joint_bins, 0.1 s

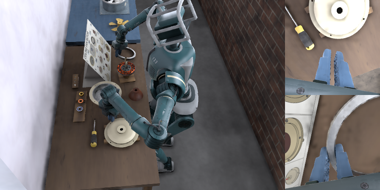R joints 98 83 -121 114 -98 56 -97, 388 -375 46, 18 14 -97, -76 -61 -23, 12. L joints 137 80 -124 126 -76 95 -77, 332 333 234, 0 0 -100, -85 53 0, 8. Torso joints 349. Base. Camera 158 1118 1371, 1 -64 -76, -100 -5 3

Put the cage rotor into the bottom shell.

129 145 131 133 137 118 112 0 128 128 128 128 128 128 128 21 128 128 128 128
